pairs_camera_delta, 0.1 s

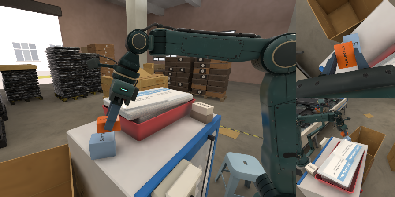R -107 62 369, -36 92 17, -26 -28 92, 44. Camera 1412, 0 -96 -29

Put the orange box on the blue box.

position x=-25 y=+3 z=+16 rotation rx=+0.1 ry=+1.4 rz=+0.6 grip=-10
